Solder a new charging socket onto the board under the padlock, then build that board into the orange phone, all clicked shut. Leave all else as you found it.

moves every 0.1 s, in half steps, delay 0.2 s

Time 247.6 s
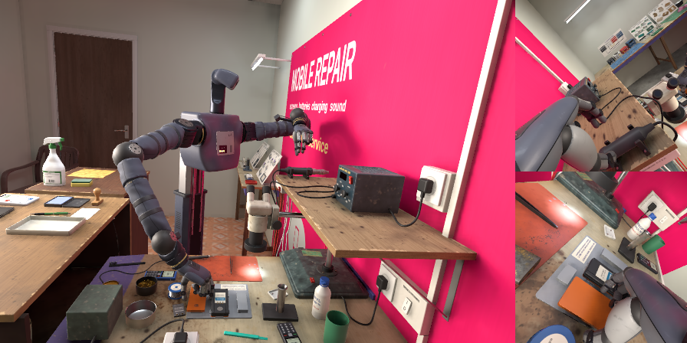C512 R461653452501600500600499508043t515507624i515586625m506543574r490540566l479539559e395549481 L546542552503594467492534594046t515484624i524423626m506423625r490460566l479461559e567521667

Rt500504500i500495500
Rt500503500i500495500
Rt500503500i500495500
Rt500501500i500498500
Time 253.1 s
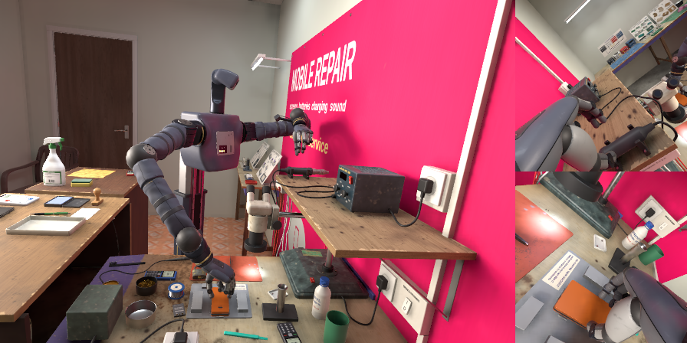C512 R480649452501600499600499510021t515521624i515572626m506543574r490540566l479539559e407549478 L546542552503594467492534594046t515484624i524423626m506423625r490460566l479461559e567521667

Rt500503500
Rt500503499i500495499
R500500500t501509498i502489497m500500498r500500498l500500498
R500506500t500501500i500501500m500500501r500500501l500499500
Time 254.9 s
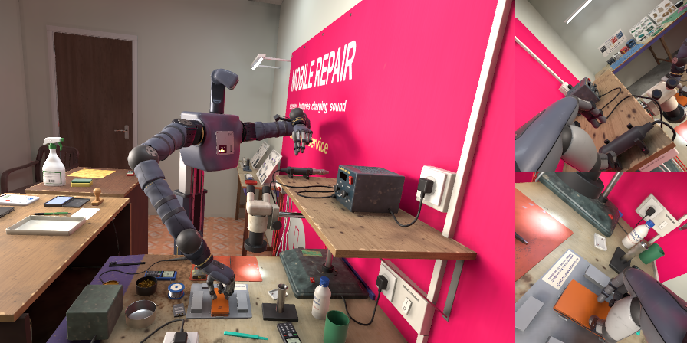C512 R480651452501600499600499509013t515527624i515568625m507543575r490540566l479539559e408550479 L546541553503594466492534594046t515484624i524423626m506423625r490460566l479461559e567521667

R489470515491498495500t499479500i500510499
R478462533482498490500t501484499i501509499
R462472555475496487500t502482500i501515500
R453484571468496487500t501488500i500513500
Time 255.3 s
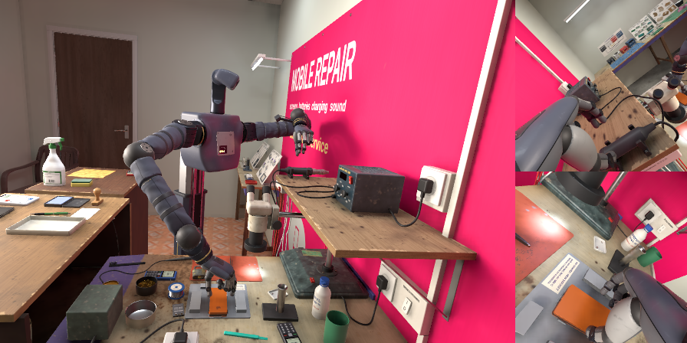C512 R478646454504600493599497510043t514506624i514586625m506543575r490540566l479539559e401545479 L547542552503594467492533594046t515484624i524423626m506423625r490460566l479461559e567521667

R445496581466494488500i500507500
R443502588466494488500
R445506593467496493500e444502528
R451506595465496497500e459510522
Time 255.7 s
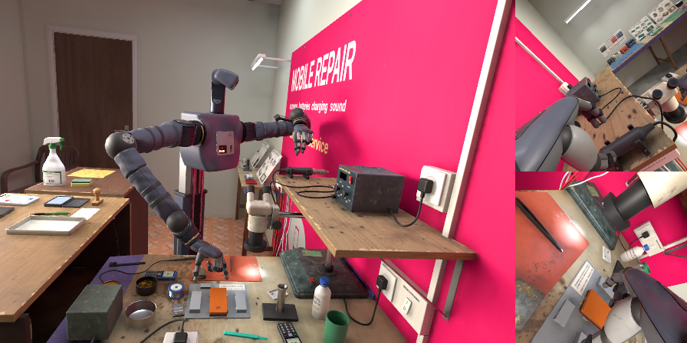C512 R467644470513594469598491516062t515494624i515599625m506543575r490540566l479539559e385540484 L546542552503594467492533594046t515484624i524423626m506423625r490460566l479461559e567521667

R454506592465496503500e481514513
R463506585467496504500e496524507
R474506565475498504500e506524500
R481506542484498505500
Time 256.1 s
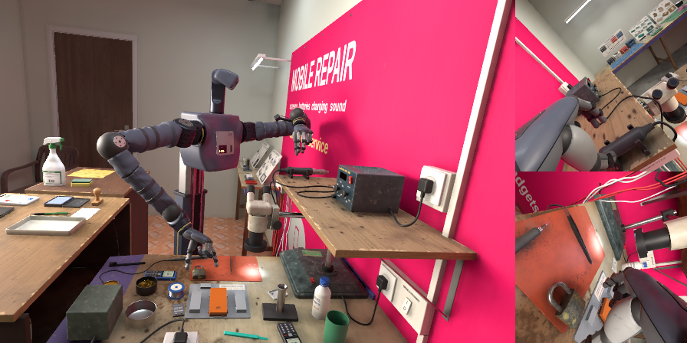C512 R457645489514583446598496520062t515494624i515599625m506543575r490540566l479539559e379544487 L546541552503594467492534594046t515484624i524423626m506423625r490460566l479461559e567520667

R491504520490498503500
hold
hold
R500500500
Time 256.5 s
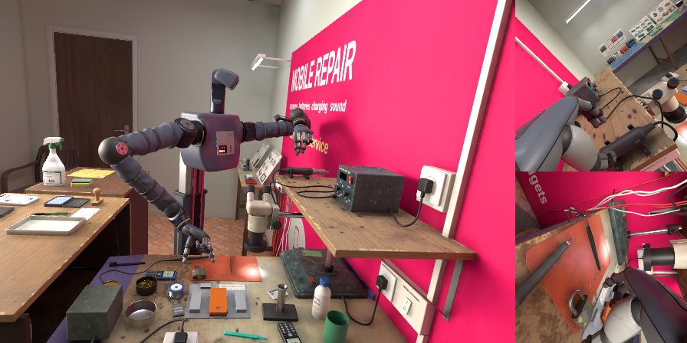C512 R454645495513579440598500522062t515494624i515599625m506543575r490540566l479539559e381546487 L546542552503594467492533594046t515484624i524423626m506423625r490460566l479461559e567520667

hold
Rt500499500i502501500m499500504
Rt500497500i504504500m499504522
Rt500495499i507506499m498527542
Rt501495499i507505499m500552544
Rm499556527
Rm502536508
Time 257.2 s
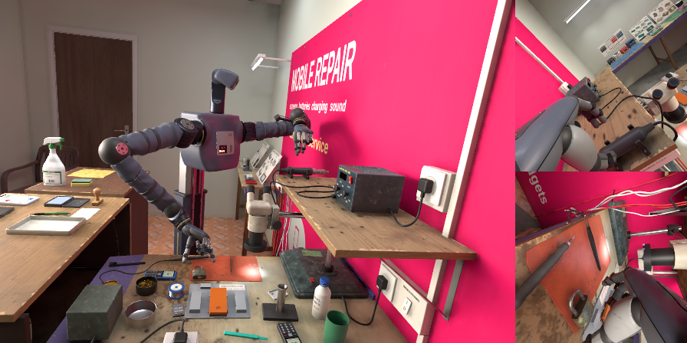C512 R454645495513579440598500522074t515491624i520604625m504556608r490540566l479539559e381546487 L546542552503594467492534594046t515484624i524423626m506423625r490460566l479461559e567520667

Rm502518500
hold
hold
Rm500501500
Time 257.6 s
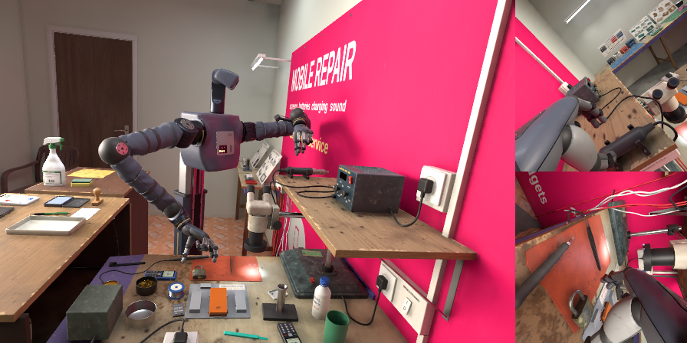C512 R454645495513579440598500522096t515488623i523605624m506604625r490540566l479539559e381546487 L546542552503594467492534594046t515484624i524423626m506423625r490460566l479461559e567520667

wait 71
R503510492506500502500t499512501i500489501m500492500
R503520484509502503500t499516501i500485501m500487500
R504526482512502502500t500515500i500486500m500487500
R502526482512500502500t500505500i500496500m500488500
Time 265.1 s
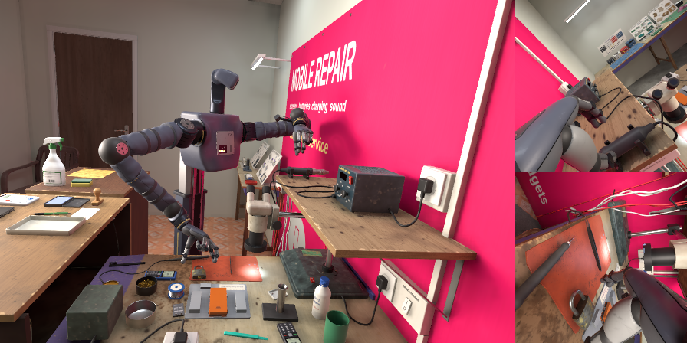C512 R455647494513580442598500522091t515494624i523599625m506602625r490540566l479539559e381547487 L546542552503594467492534594046t515484624i524423626m506423625r490460566l479461559e567520667

R501526485508500501500t500504500i500496500m500495500
R501524490504502501500i500498500m500500501
R501516496t500509500i500496500m500500501r500500499
Rt500501500i500499500m500498500r500500499
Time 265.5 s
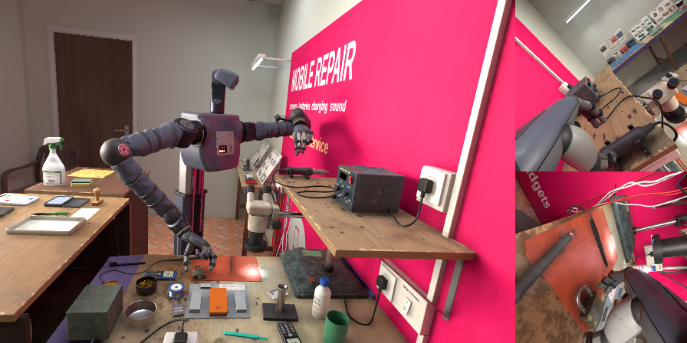C512 R455653491511584448598500521069t515505624i523589625m506589625r490540566l479539559e384548486 L546542552503594467492534594046t515484624i524423626m506423625r490460566l479461559e567520667

Ri501500500r499500500
Rt500503500i501495500m500497499r500500501
Rm500495500
Ri500494500m500495500
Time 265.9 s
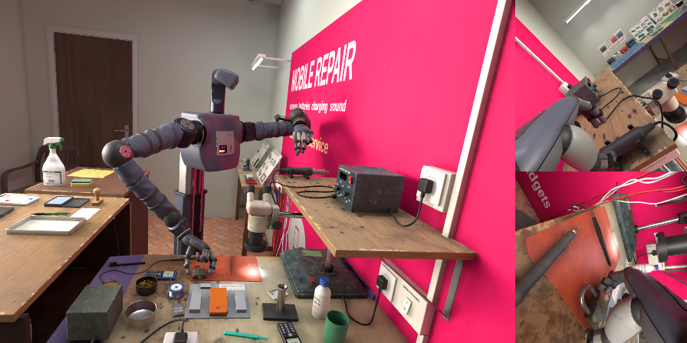C512 R455654490511585448598500520065t515508624i523587625m506588625r490540566l479539559e384549486 L546542552503594467492534594046t515484624i524423626m506423625r490460566l479461559e567520667

Rt500504500m500495500
Rt500504500i500494500m500495500
Rt500504500m500495500
Rt500504500i501495500m500495500
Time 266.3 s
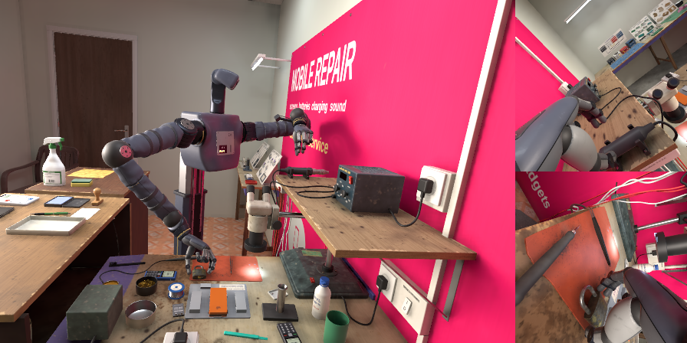C512 R455654490511585448598500520055t515513624i523584625m506583625r490540567l479539559e384549486 L546542552503594467492534594046t515484624i524423626m506423625r490460566l479461559e567520667

Rt500503500i501495500m500495500
Rt500503500m500495500
Rt500499500i500495500m500501500
Ri500495500m500501500
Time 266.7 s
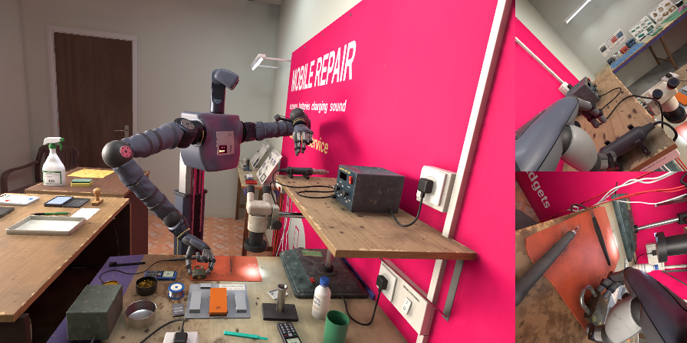C512 R455654490511585448598500520048t515516624i523582625m506577625r490540567l479539559e384549486 L546542552503594467492534594046t515484624i524423626m506423625r490460566l479461559e567520667

Ri500495500
hold
Rt500505500i500498500m500497500r500500499
Rt501517497i500493499m500492498r500500497l500500498
Rt502527494i499487498m500487496l501500497
Rt502528493i499486498m500486496r500500497
Rt502528493i499485498m499484496r500500497l501501497
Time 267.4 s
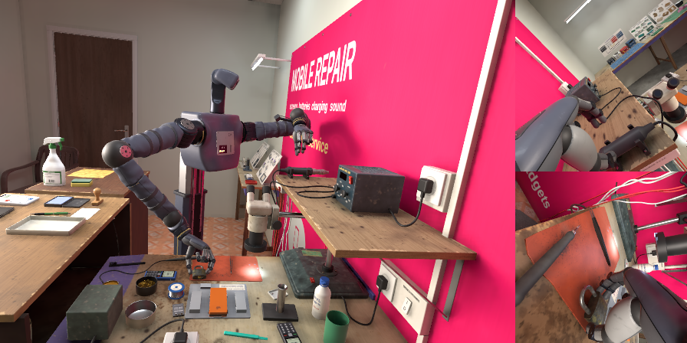C512 R455654490511585448598500520044t515518624i523578625m506577625r490540565l478539558e384549486 L546542552503594467492534594046t515484624i524423626m506423625r490460566l479461559e567520667

Rr500500497
Rr500500497l500500498
Rt502528492m500486496r500500497l500500498
hold
R500500500r500501497l500501498
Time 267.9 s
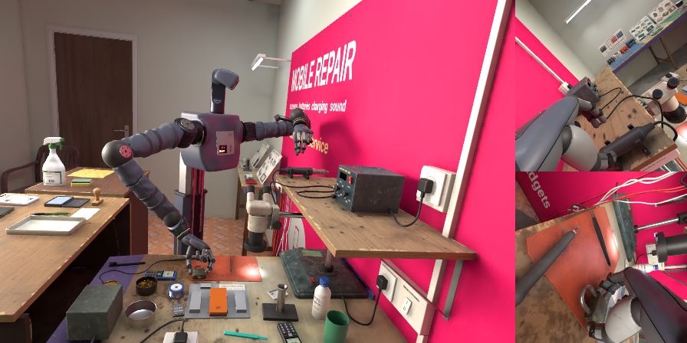C512 R455654491511585448598500520042t515519624i523577625m505575625r490540560l479540554e384549486 L546542552503594467492534594046t515484624i524423626m506423625r490460566l479461559e567520667

R506494506502498501500
R515486518
R531486538r499501499l500501499
R545490555
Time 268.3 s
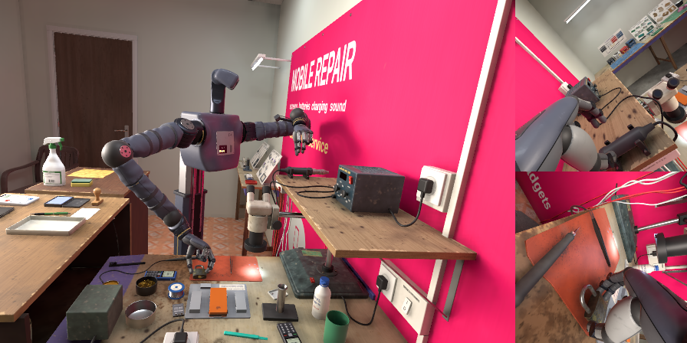C512 R457653492511585449598500521042t515520624i523578625m506575625r490541557l479541552e384548486 L546542552503594467492533594046t515484624i524423626m506423625r490460566l479461559e567520667

R549494561e553532486
R543498555i499485497r500501499l500500499e555530487
R528508535
R513518517t501521495i499489498m500489497
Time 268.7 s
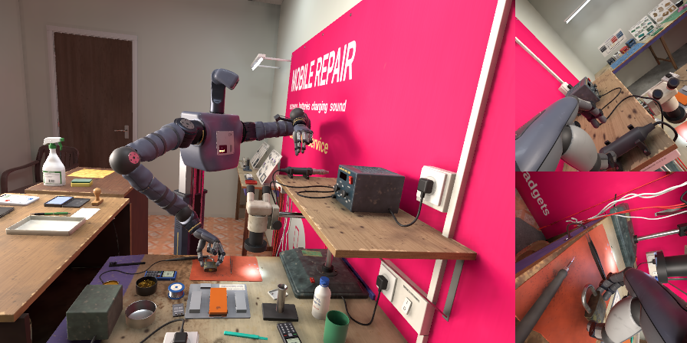C512 R466652504511585448598500521042t515520624i524578625m506575625r490542557l478542551e394555483 L546542552503594467492534594046t515484624i524423626m506423625r490460566l479461559e567520667

R504514506t500507499i499496500m500496499
Rt500499500i500501500m500501500r500499501l500500501
Rt500499500i500503500m500503500
Rt500498500i500504500m500505501
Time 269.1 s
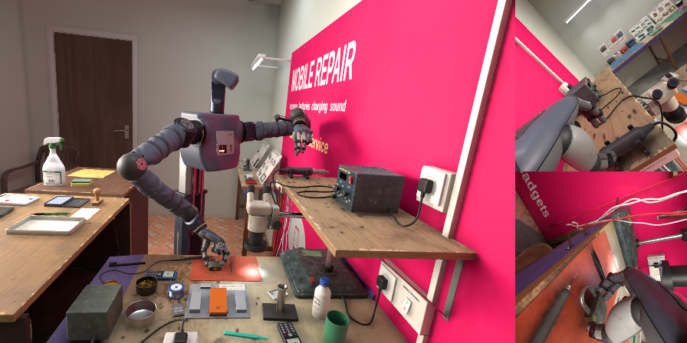C512 R468654506511585448598500521044t515517624i523578626m505575625r490542556l478542551e397558483 L546541552503594467493534594046t515484624i524423626m506423625r490460566l479461559e567520667

Rt500498499i500506500m500505500
Rt500488500i501515500m500511500r500499502l500500502
Ri501516500m501508500r500499506l501498505
Rt500492500i502516499l501499503
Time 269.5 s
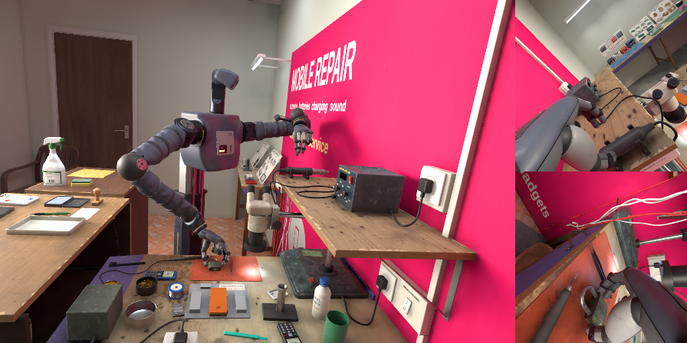C512 R468654506511585448598500521053t515513624i523581625m506582625r490541557l478541552e397558483 L546542552503594467492534594046t515484624i524423626m506423625r490460566l479461559e567520667

Rt500499500i502510499l501497504
Rr500500502l501499503
Rr500500502
Ri501501500r500500502
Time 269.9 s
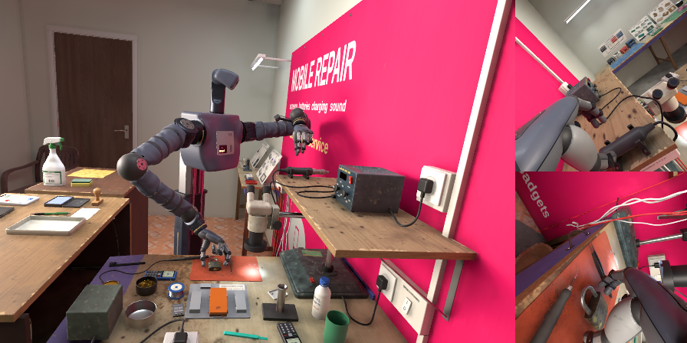C512 R468654506511585448598500521070t515506624i524595625m506587625r490540563l479539557e397558483 L546542552503594467492534594046t515484624i524423626m506423625r490460566l479461559e567520667

Ri501500500r500500502l500500501
Ri501499500l500500501
R500498500i501498500
R498480499i501497500
R495456496502502501500t500495500i500502500m500506500
R479440482506510500500t500488500i499506501m500512500
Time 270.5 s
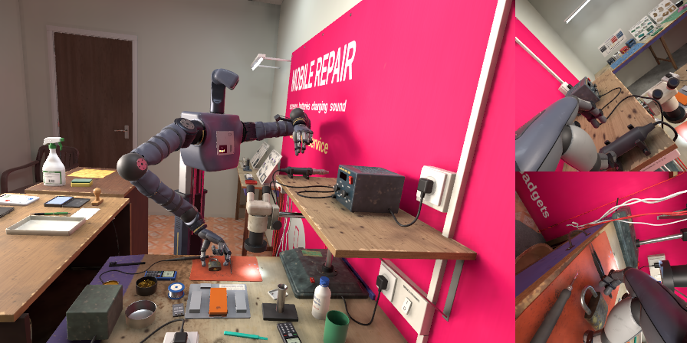C512 R468654506511585449598500521070t515506624i524595625m506587625r490540566l479539559e396557483 L546542552503594467492534594046t515484624i524423626m506423625r490460566l479461559e567520667

R458436467512516502500
R447434457514520503500i499502500m500507500
R442434453515522501500
R442438453516522501500
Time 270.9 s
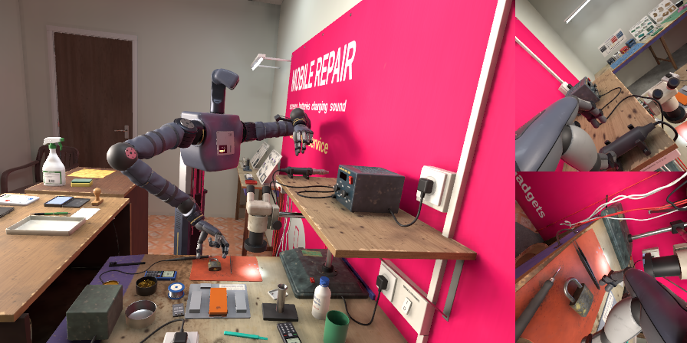C512 R462641501506588453599500513089t515495624i524600626m507598625r490540566l479539559e381544487 L546542552503594467492534594046t515484624i524423626m506423625r490460566l479461559e567520667

R446442454516520501500
R457452464513516500500
R470466475508512501500
R486484487
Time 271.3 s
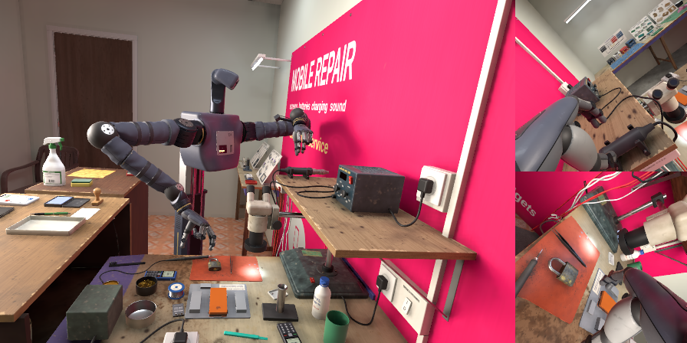C512 R449628492499593463600500497090t515494624i523599625m507599625r490540566l479539559e363531499 L546542552503594467492534594046t515484624i524423626m506423625r490460566l479461559e567520667

hold
hold
R500500500
hold
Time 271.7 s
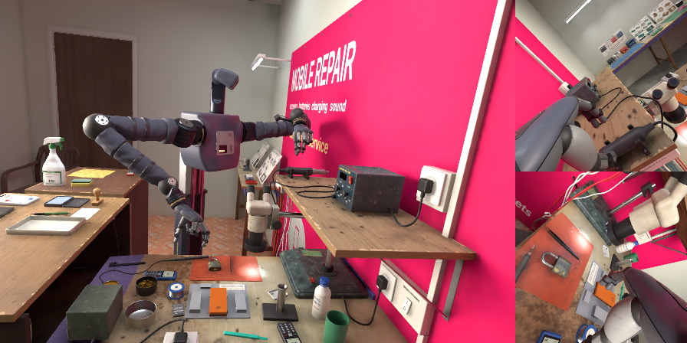C512 R446625490497594466600500494090t515494624i523599625m507599625r490540566l479539559e361529501 L546542552503594467492533594046t515484624i524423626m506423625r490460566l479461559e567520667

hold
hold
hold
hold
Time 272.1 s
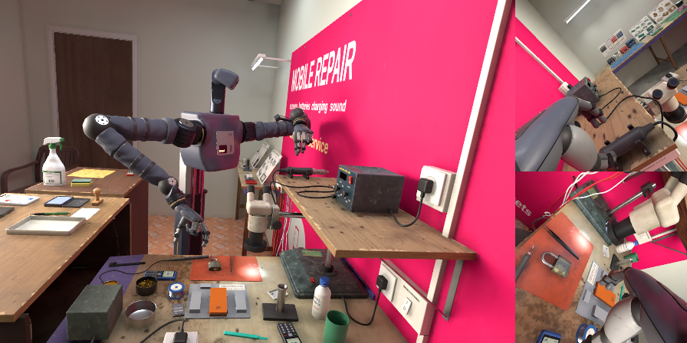C512 R446625490497594466600500493090t515494624i523599625m507599625r490540566l479539559e361529501 L546542552503594467492534594046t515484624i524423626m506423625r490460566l479461559e567520667

hold
hold
hold
hold
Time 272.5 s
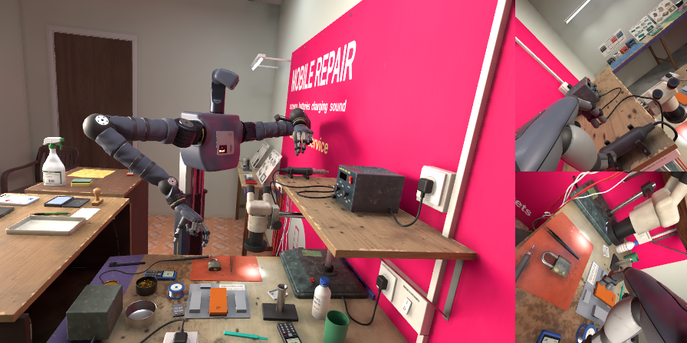C512 R446625490497594466600500493090t515494624i523599625m507599625r490540566l479539559e361529501 L546542552503594467492534594046t515484624i524423626m506423625r490460566l479461559e567520667

done
